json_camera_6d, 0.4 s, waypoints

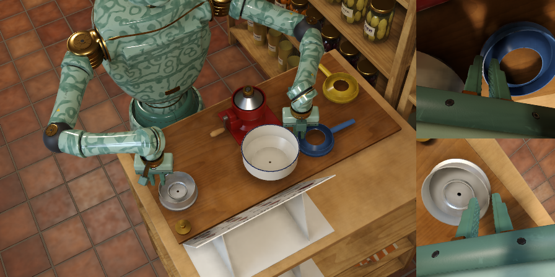R -155 131 1691, 5 59 80, -100 2 5, 20. L 300 -13 1808, 9 58 81, 100 -3 -8, 11. Base. Camera 1533, -8 -58 -81
{"right": {"position": [-0.155, 0.131, 1.691], "rotation": [-0.016, 0.804, -0.595, -0.999, 0.015, 0.047], "gripper": 0.020}, "left": {"position": [0.300, -0.013, 1.808], "rotation": [0.022, -0.813, 0.582, 0.996, -0.033, -0.085], "gripper": 0.011}, "base": [0.000, 0.000, 0.000]}

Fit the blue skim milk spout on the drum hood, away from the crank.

{"right": {"position": [-0.155, 0.131, 1.691], "rotation": [-0.016, 0.803, -0.596, -0.999, 0.015, 0.047], "gripper": 0.020}, "left": {"position": [0.300, -0.008, 1.816], "rotation": [0.023, -0.812, 0.583, 0.996, -0.033, -0.086], "gripper": 0.011}, "base": [0.000, 0.000, 0.000]}
